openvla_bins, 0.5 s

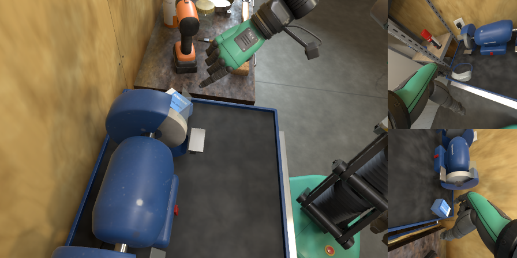R 57 -134 600, -39 22 89, -68 59 -45, 59, tips 15 -4 124, 15 98 126, 6 43 74, -10 40 66, -21 39 59. L 259 84 300, -6 56 83, 78 -49 39, 96, tips 15 12 123, 21 -106 124, 4 -106 125, -13 -107 122, -28 -104 102. Camera 1534, 6 -56 -83

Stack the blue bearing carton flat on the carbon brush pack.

done
